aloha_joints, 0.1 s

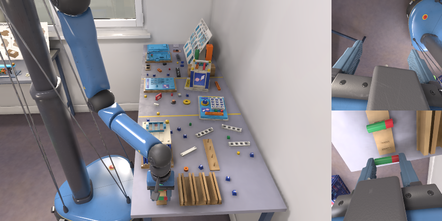R joints 61 3 82 0 -86 -134, 258 -540 49, 0 0 -100, 96 -29 0, 48. L joints 90 -8 121 0 -113 -90, 80 510 193, 0 0 -100, 0 -100 0, 94. Torso joints 815. Base. Camera 120 -1046 846, 24 76 -60, 95 -30 0
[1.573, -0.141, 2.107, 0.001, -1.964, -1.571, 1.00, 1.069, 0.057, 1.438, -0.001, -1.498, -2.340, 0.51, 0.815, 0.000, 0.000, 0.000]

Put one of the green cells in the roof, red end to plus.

[1.573, -0.140, 2.106, 0.001, -1.964, -1.572, 1.00, 1.063, 0.047, 1.468, -0.001, -1.517, -2.312, 0.38, 0.815, 0.000, 0.000, 0.000]
